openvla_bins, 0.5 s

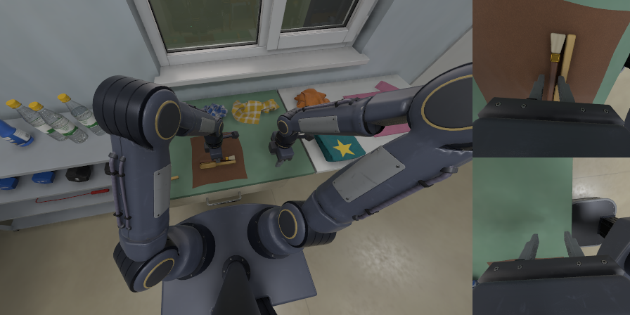R 168 4 667, 0 50 87, 17 85 -49, 50. L -88 0 742, 0 49 87, 17 86 -49, 26. Base. Head -10 60. Camera 1432, 0 -50 -87

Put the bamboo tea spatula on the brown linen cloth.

128 128 128 128 128 128 117 126 123 120 128 130 131 61 128 128 128 128 128
